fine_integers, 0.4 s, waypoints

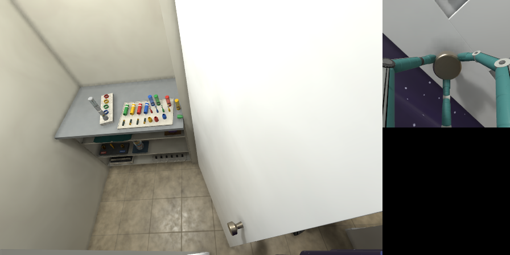R 693 -12 121, 99 -11 0, -4 -33 -94, 44, tips 0 -27 198, 26 14 199, -24 14 199. Base. Camera 949 4 998, -18 -56 -81, -90 42 -9
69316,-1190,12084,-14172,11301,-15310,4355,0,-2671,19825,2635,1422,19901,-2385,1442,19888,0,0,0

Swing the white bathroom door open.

58501,-1474,11987,-12883,11476,-12509,2899,0,250,18828,-868,-1160,18379,1574,-89,18293,-14,7,0
